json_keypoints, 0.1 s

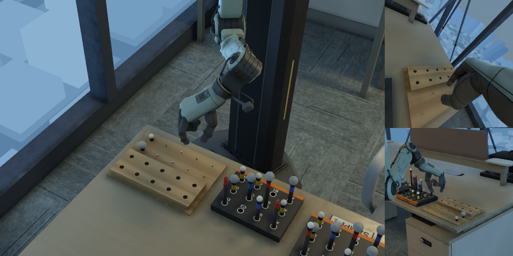R 422 238 125, 6 -3 -100, 87 -48 7, 17, tips 19 31 148, 20 81 150, 8 53 89, -13 49 79. Camera 1146 1079 1204, -47 -56 -68, -76 64 0
{"arm": {"points": [415.6, 241.8, 245.1, 406.4, 246.8, 124.1, 438.4, 229.0, 126.5], "thumb": [19.5, 30.9, 148.4], "index": [20.2, 80.7, 150.1], "middle": [8.0, 52.7, 89.5], "ring": [-13.3, 48.7, 79.5]}}

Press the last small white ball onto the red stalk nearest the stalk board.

{"arm": {"points": [423.7, 194.0, 229.9, 415.6, 199.0, 108.9, 446.3, 178.6, 111.6], "thumb": [19.4, 30.9, 148.4], "index": [20.4, 81.3, 150.5], "middle": [7.9, 52.6, 89.5], "ring": [-13.3, 48.7, 78.8]}}
